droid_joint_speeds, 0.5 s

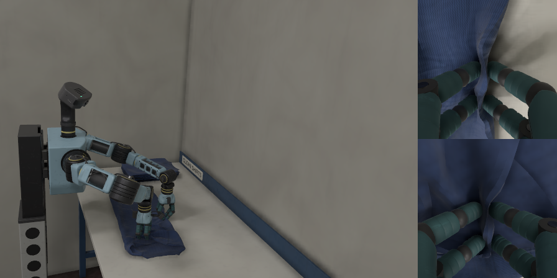R joints 95 64 -123 126 -106 66 1, 358 -237 824, 0 0 -100, -44 -90 0, 5, tips 18 -12 129, 19 9 128, -19 10 128, -19 -10 128. L joints 72 -9 -88 45 -106 81 54, 515 -69 820, 0 0 -100, 100 -3 0, 1, tips 19 5 132, 19 -12 132, -19 -15 130, -19 2 130. Torso joints 690. Base. Camera -43 -1719 1750, 41 87 -27, 91 -40 9

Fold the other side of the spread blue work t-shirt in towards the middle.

[0.02, 0.15, -0.02, 0.05, -0.03, 0.01, -0.09, 0.92, 0.000, -0.001, 0.002, 0.000, 0.008, 0.005, 0.000, 0.008, 0.005, 0.000, -0.006, 0.004, 0.00, 0.00, 0.00, 0.00, 0.00, 0.00, 0.00, 1.00, 0.000, 0.000, 0.000, 0.000, 0.000, 0.000, 0.000, 0.000, 0.000, 0.000, 0.000, 0.000, 0.000, 0.000, 0.000, 0.000]
